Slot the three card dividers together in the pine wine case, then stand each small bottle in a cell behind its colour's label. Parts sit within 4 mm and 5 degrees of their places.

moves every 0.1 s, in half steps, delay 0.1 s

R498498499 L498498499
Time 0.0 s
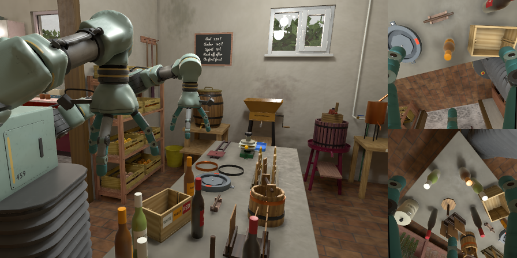C512 R459543380500600500506500600142t500418647i571541647m429541647e428509322 L496554490500600500494500400142t500582647i571459647m429459647e438510528

R498494499 L498494499
R498486499e501488502 L498484499e504490495
R496472499e502474501 L496470499e504474495
R496454499e502458501 L496454499e504458495
R496440499e501446502 L496440499e504446493
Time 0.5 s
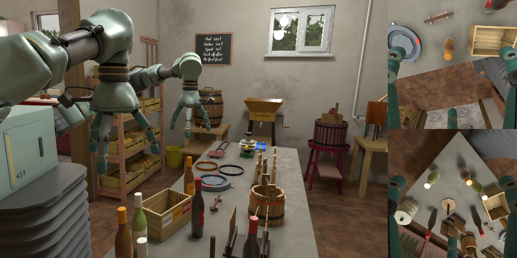C512 R459541380500600500506500600142t500418647i571541647m429541647e428507322 L496552490500600500494500400142t500582647i571459647m429459647e438508528

R496432499e501438504 L496432499e504440493
R498432499e501438504 L498432499e504438493
R498432499e501438504 L498432499e504440493
R498440499e503444503 L498440499e504444495
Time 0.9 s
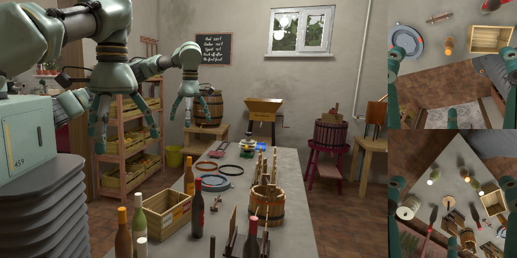C512 R459531380500600500506500600142t500418647i571541647m429541647e428498322 L496543490500600500494500400142t500582647i571459647m429459647e438499528

R498442501e503446503 L498442499e506446495
R498440501e503444503 L496440499e504444495
R498440499e503444503 L496440501e504444495
R496442499e501444502 L496440501e504446495
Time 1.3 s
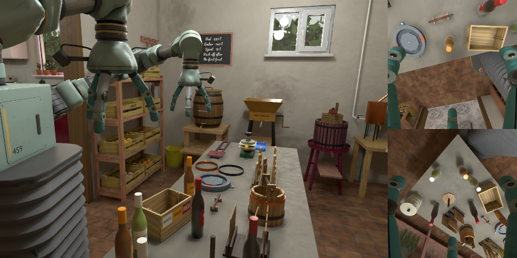C512 R459522380500600500506500600142t500418647i571541647m429541647e428489322 L496533490500600500494500400142t500582647i571459647m429459647e438490528

R496446499e502448501 L496444499e506448495
R496444499e502446501 L498442499e506446493
R498442499e504446501 L498442499e506446495
R498442499e504446501 L498442499e506446495
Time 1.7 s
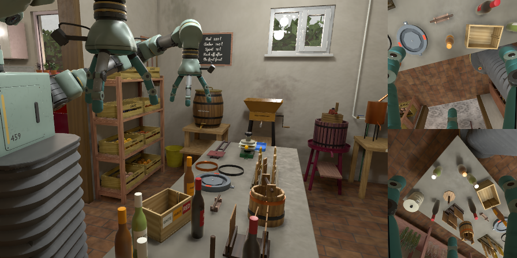C512 R459513380500600500506500600142t500418647i571541647m429541647e428479322 L496524490500600500494500400142t500582647i571459647m429459647e438481528

R498448499e506450500 L496448499e507450498
R496460499e506460500 L496460499e506458500
hold
hold
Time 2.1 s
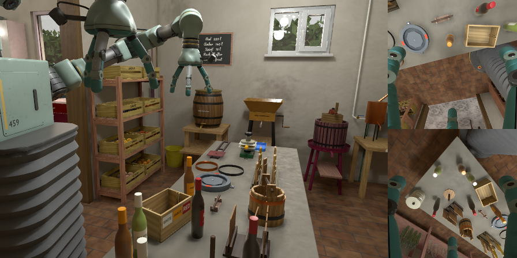C512 R459504380500600500506500600142t500418647i571541647m429541647e428471322 L496516490500600500494500400142t500582647i571459647m429459647e438472528

R498496499
hold
hold
hold
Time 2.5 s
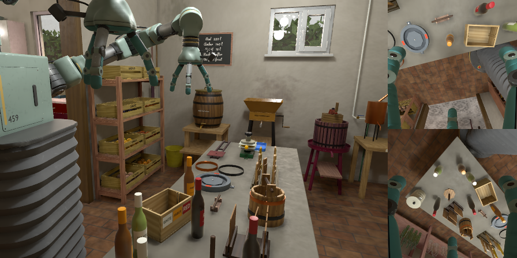C512 R459504380500600500506500600142t500418647i571541647m429541647e428470322 L496515490500600500494500400142t500582647i571459647m429459647e438471528

hold
B501501503
B504503513
B509507527
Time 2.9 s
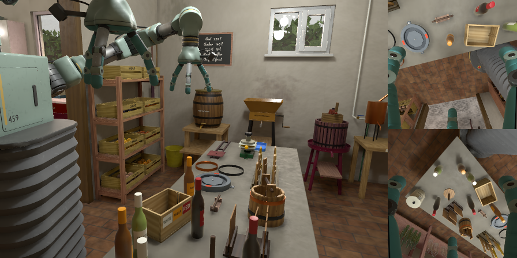C512 R460503380500600500506500600142t500418647i571541647m429541647e429470322 L496515491500600500494500400142t500582647i571459647m429459647e438471529

B514512542
R503498509 B517516555
B520518564
B522519569
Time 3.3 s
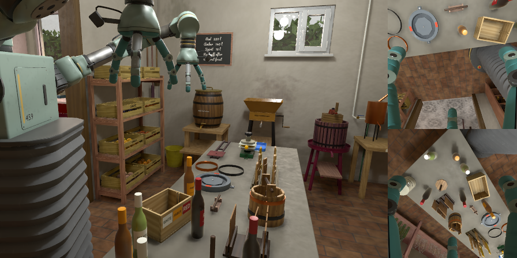C512 R472504400500600500492500600142t500418647i571541647m429541647e446470336 L493515514500600500508500400142t500582647i571459647m429459647e432471542

B522520572
B521520570
B520519565
B517516557
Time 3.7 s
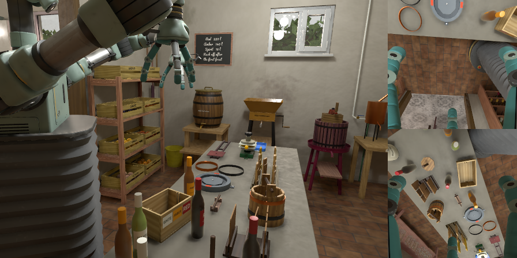C512 R485503434500600500471500596142t500418647i571541647m429541647e473470365 L481515550500600500529500404142t500582647i571459647m429459647e415471563

B514512546
B510508532
B505505516
hold
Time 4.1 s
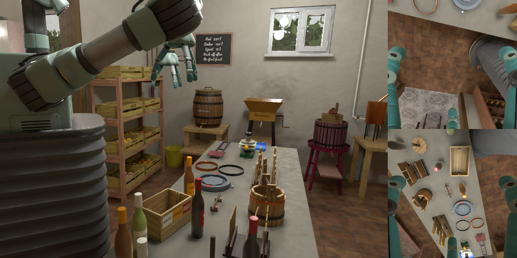C512 R488503455500600499459500591142t500418647i571541647m429541647e487470387 L470515570500600499541499409142t500582647i571459647m429459647e401471576

hold
hold
hold
hold
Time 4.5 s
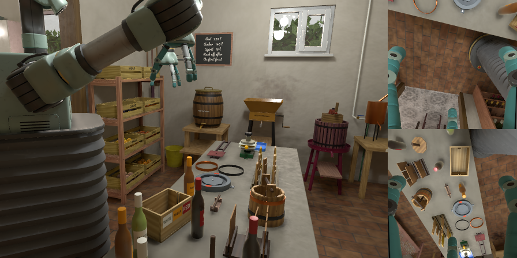C512 R488503453500600500459500591142t500418647i571541647m429541647e488470388 L470514568500600500540500409142t500582647i571459647m429459647e401471576

R511510497500496500500t500505500i496498500m504498500 L499500502
R520524487500492500500t500512500i490494500m510494500
R542546473500486500500t500511500i490494500m510494500
R559566463500482500500t500509499i491495499m509495499
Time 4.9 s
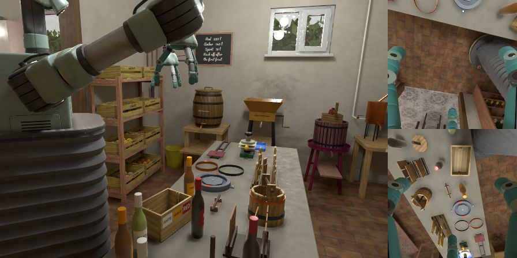C512 R490506454500600500457500590130t500427647i563537647m437537647e488471388 L470515570500600500541500409142t500582647i571459647m429459647e401471576

R573582457500476500500t500506500i491495500m509495500
R582592456500474500500t500505500i490494500m510494500
R587596455501472498500t500506500i490494500m510494500
R589598453501472498500t500507500i490494500m510494500
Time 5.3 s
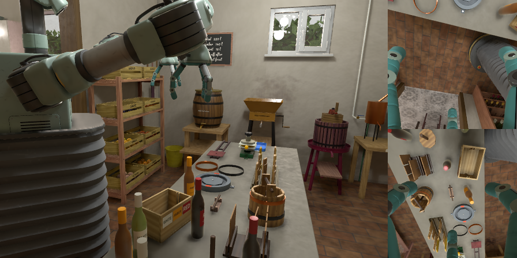C512 R502519447499600500446500584107t500435647i552530647m448530647e490478382 L470515569500600500541500409142t500582647i571459647m429459647e401471576

R587598453501472498500t500508500i490494500m510494500
R587598453501472498500t500508500i490494500m510494500
R587598453500472500500t500508500i490494500m510494500
R589598453500472500500t500508500i490494500m510494500
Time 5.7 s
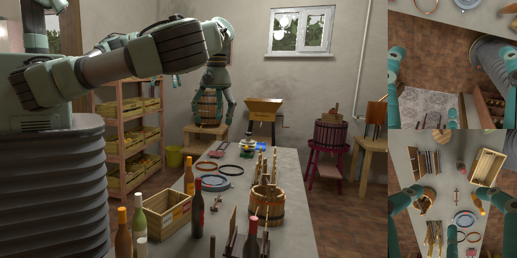C512 R517535441499600500433500575082t500445647i540523647m460523647e491487376 L470515569500600500541500409142t500582647i571459647m429459647e401471576

R590598452501472498500t500509500i489494500m511494500
R589598453501472498500t500511500i489494500m511494500
R587598453499472498500t500512500i490494500m510494500
R585600454499472498500t500512500i495497500m505497500
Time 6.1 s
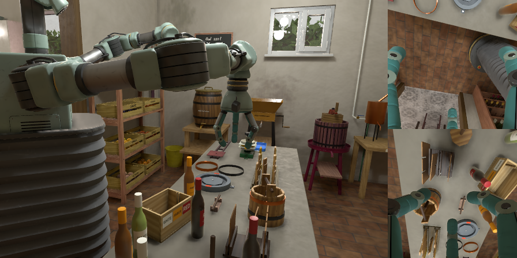C512 R532551433499600500423499563055t500457647i528516647m472516647e492496374 L470515569500600500541500409142t500582647i571459647m429459647e401471576

R580602457501470498500t500512500i496498500m504498500
R577608460501470498500t500506499i498499499m502499499
R570612462501472498500t500506498i490494496m510494496
R563618464499472498500t500503500i499499500m501499500
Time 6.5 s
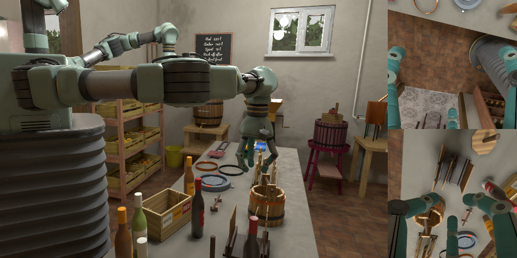C512 R545568427499600500413499550039t500470646i522513646m478513646e494504377 L470515569500600500541500409142t500582647i571459647m429459647e401471576

R550618471499472498500t500503501i501501501m499501501
R538616478501474498500t500503501
R523598486501478498500t500505499i494497498m506497498
R513574491501484498500t500501500i501500500m499500500
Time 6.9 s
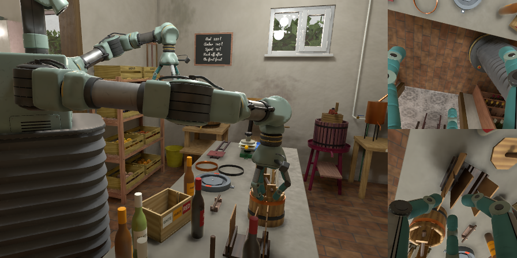C512 R554587423499600500407499536034t500474647i521512646m479512646e496514383 L470515569500600500541500409142t500582647i571459647m429459647e401471576

R503544497
Ri504502501m496502501
hold
hold
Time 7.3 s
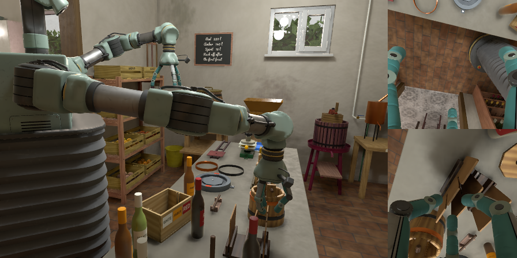C512 R555595422500600500405500531034t500474647i522512646m478512646e496520385 L470515569500600500541500409142t500582647i571459647m429459647e401471576

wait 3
R496496499
R494494498
hold
hold
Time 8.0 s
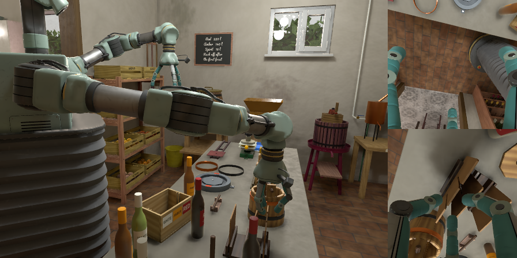C512 R555595422500600500405500531035t500474647i522512646m478512646e496520385 L470515569500600500541500409142t500582647i571459647m429459647e401471576

hold
R494506498t500503500i498499500m502499500
R494518498t500503499i497498499m503498499
R494536498t500510496i487493495m513493495
R494544500t500505500i496498500m504498500
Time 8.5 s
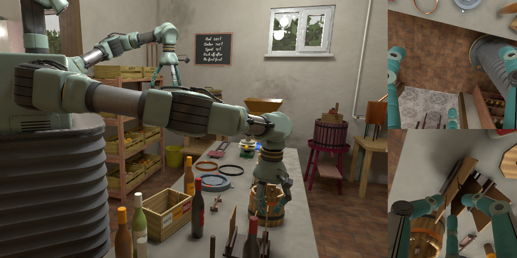C512 R555596422500600500405500531031t500477646i521512646m479512646e495521385 L470515569500600500541500409142t500582647i571459647m429459647e401471576

R494546500t500502501
R496538501t500500502i500500502m500500502
R496526499t500503501i498499501m502499501
Rt500504501i497498501m503498501
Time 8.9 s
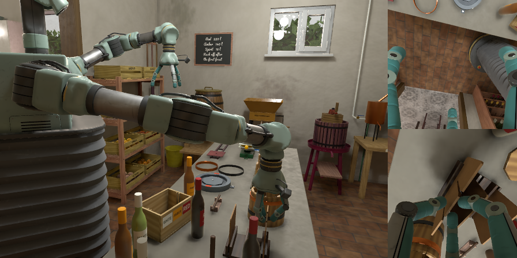C512 R554603422500600500405500531021t500481646i516509646m484509646e495525387 L470515569500600500541500409142t500582647i571459647m429459647e401471576

Rt500505500i496498500m504498500
Rt500505500i496498500m504498500
Rt500506500i495497500m505497500
Rt500505500
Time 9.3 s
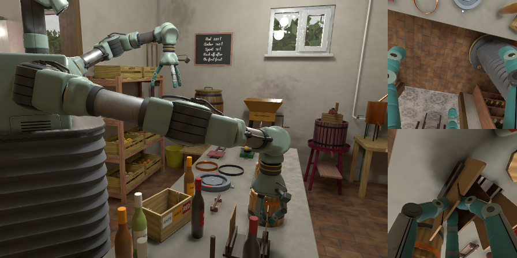C512 R554605422500600500405500531011t500487647i512507647m488507647e495526387 L470515569500600500541500409142t500582647i571459647m429459647e401471576

Rt500501500i495497500m505497500
Ri494497499m500500499
Rt500500499i494496499
Rt500512494i489493493m512493493
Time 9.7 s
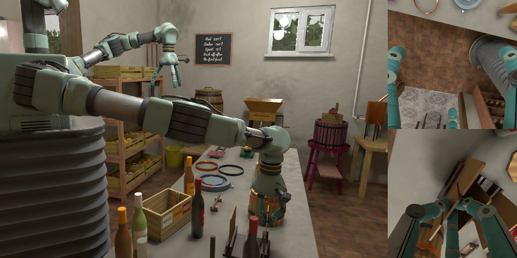C512 R554605422500600500405500531006t500488648i509505648m491506647e495526387 L470515569500600500541500409142t500582647i571459647m429459647e401471576

R496494501t500520489i479487483m523486485
R496478501t500526484i472483474m529483477
R496458501t500525484m527483477
R498432499
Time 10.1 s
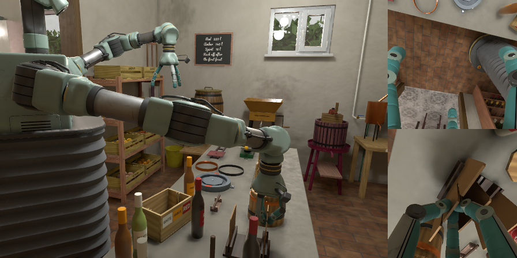C512 R554605422500600500405500531000t500491646i505504646m494504645e495526387 L470515569500600500541500409142t500582647i571459647m429459647e401471576

R498410499500502500500
R496386501500504500500
R494368500500506500500
R484358504500508500500
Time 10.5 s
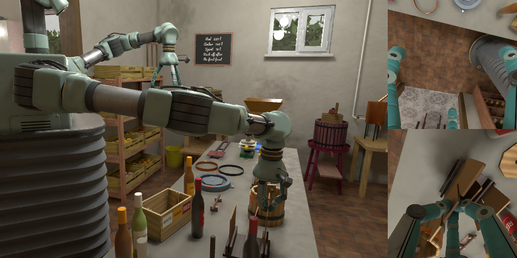C512 R554592422500600500405500532000t500491646i505504646m495504645e495519384 L470515569500600500541500409142t500582647i571459647m429459647e401471576

R472356510500510500500
R455362518499510502500
R436372527499510502500
R414388535499510502500
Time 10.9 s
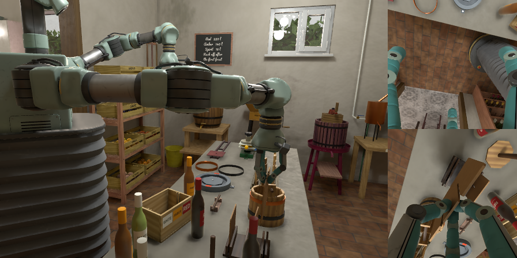C512 R551570423500600500407500537000t500491646i505504646m495504645e495506379 L470515569500600500541500409142t500582647i571459647m429459647e401471576

R398406543500510500500
R383428551500508500500
R373446554500508500500
R368464557499510502500
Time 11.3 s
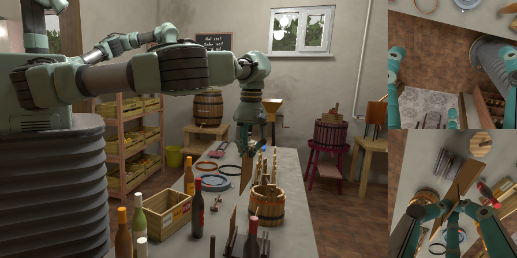C512 R537554429501600500409500542000t500491646i505504646m495504645e492498374 L470515569500600500541500409142t500582647i571459647m429459647e401471576

R366474558499510502500
R366480558499510502500
R363484559502508501500
R363490559502510501500
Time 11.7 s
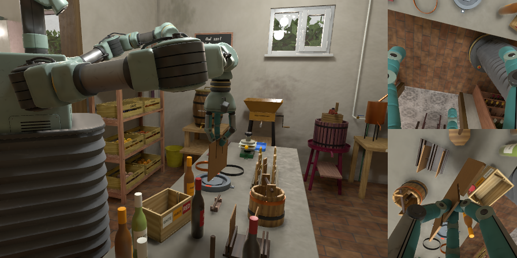C512 R516550439501600500411501546000t500491646i505504646m495504645e492496372 L470515569500600500541500409142t500582647i571459647m429459647e401471576

R364498558502510501500
R368516557499510502500
R373538554499510502500
R388566548499510502500
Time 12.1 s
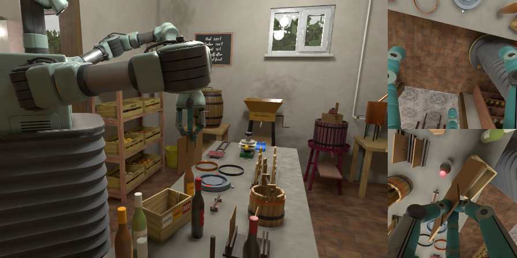C512 R495549448501600500414501551000t500491646i505504646m495504645e493497378 L470515569500600500541500409142t500582647i571459647m429459647e401471576

R405592538501510502500
R429610527501508502500
R451616519502508501500
R470602510i474483476
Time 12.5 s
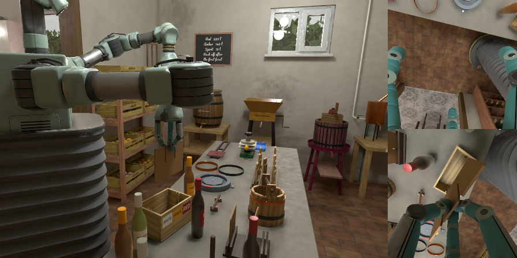C512 R479562455500600499417500555000t500491646i505504646m495504645e497507387 L470515569500600500541500409142t500582647i571459647m429459647e401471576

R484580504500506500500
R492548500
R496524499
hold
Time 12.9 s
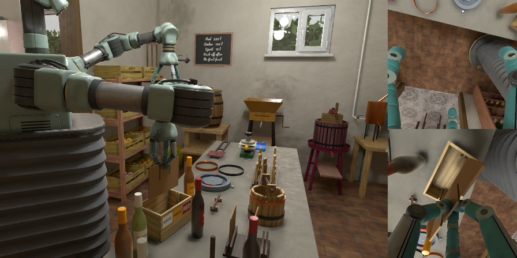C512 R475577456500600499418500558000t500491646i505504646m495504645e497517389 L470515569500600500541500409142t500582647i571459647m429459647e401471576

hold
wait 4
R501498498
hold
hold
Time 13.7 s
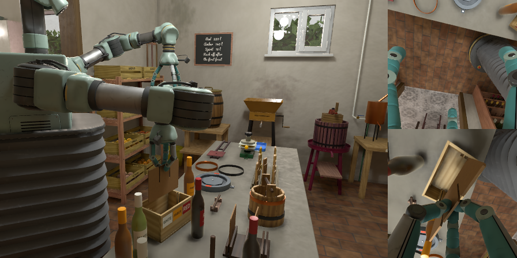C512 R475578456500600500419500558000t500491646i505504646m495504645e497518389 L470515569500600500541500409142t500582647i571459647m429459647e401471576

hold
R500504500496500501500
R501512502491500502500
R499516502491498502500
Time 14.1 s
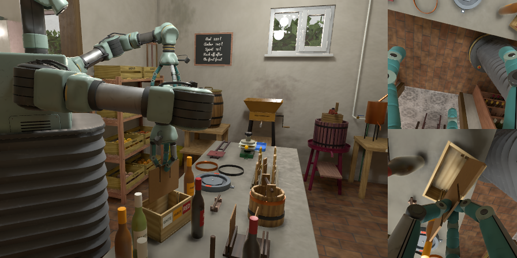C512 R476579456500600499419501558000t500491646i505504646m495504645e497518390 L470515569500600500541500409142t500582647i571459647m429459647e401471576

R500518500
R498518499
R498518499498500499500
R500514500
